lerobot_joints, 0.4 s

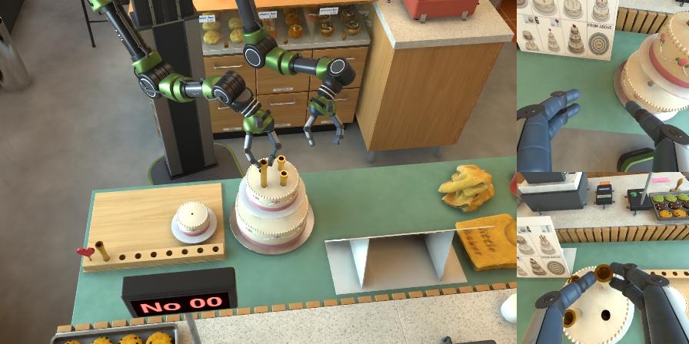R joints -31 28 91 8 -62 114, 707 90 1137, 71 -13 -70, -19 -98 0, 16, tips 0 -17 145, 12 18 147, -12 15 146. L joints 31 13 95 58 -106 46, 601 352 1017, 65 -17 -74, -26 -97 0, 64, tips 0 41 146, 12 -40 147, -12 -40 147. Torso joints 732. Base. Camera 1521 -235 2169, -59 22 -78, 36 93 -1
{"right_j1.pos": -30.8, "right_j2.pos": 28.0, "right_j3.pos": 91.0, "right_j4.pos": 7.5, "right_j5.pos": -61.5, "right_j6.pos": 114.2, "right_grip.pos": 13, "right_thumb_x.pos": 0.0, "right_thumb_y.pos": -16.6, "right_thumb_z.pos": 145.1, "right_index_x.pos": 11.5, "right_index_y.pos": 17.8, "right_index_z.pos": 146.5, "right_middle_x.pos": -11.5, "right_middle_y.pos": 15.2, "right_middle_z.pos": 146.2, "left_j1.pos": 31.0, "left_j2.pos": 12.9, "left_j3.pos": 94.8, "left_j4.pos": 57.9, "left_j5.pos": -105.8, "left_j6.pos": 46.3, "left_grip.pos": 51, "left_thumb_x.pos": 0.0, "left_thumb_y.pos": 41.3, "left_thumb_z.pos": 145.7, "left_index_x.pos": 11.5, "left_index_y.pos": -39.7, "left_index_z.pos": 146.7, "left_middle_x.pos": -11.5, "left_middle_y.pos": -39.5, "left_middle_z.pos": 147.0, "t1.pos": 731.9, "forward.pos": 0.0, "left.pos": 0.0, "turn_left.pos": 0.0}

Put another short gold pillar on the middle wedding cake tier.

{"right_j1.pos": -30.8, "right_j2.pos": 25.4, "right_j3.pos": 86.0, "right_j4.pos": 8.2, "right_j5.pos": -53.9, "right_j6.pos": 112.9, "right_grip.pos": 1, "right_thumb_x.pos": 0.0, "right_thumb_y.pos": -9.3, "right_thumb_z.pos": 142.4, "right_index_x.pos": 11.5, "right_index_y.pos": 9.5, "right_index_z.pos": 144.1, "right_middle_x.pos": -11.5, "right_middle_y.pos": 10.1, "right_middle_z.pos": 144.4, "left_j1.pos": 31.1, "left_j2.pos": 12.9, "left_j3.pos": 94.8, "left_j4.pos": 57.9, "left_j5.pos": -105.8, "left_j6.pos": 46.3, "left_grip.pos": 51, "left_thumb_x.pos": 0.0, "left_thumb_y.pos": 41.2, "left_thumb_z.pos": 145.7, "left_index_x.pos": 11.5, "left_index_y.pos": -39.4, "left_index_z.pos": 146.8, "left_middle_x.pos": -11.5, "left_middle_y.pos": -39.1, "left_middle_z.pos": 146.7, "t1.pos": 732.0, "forward.pos": 0.0, "left.pos": 0.0, "turn_left.pos": 0.0}
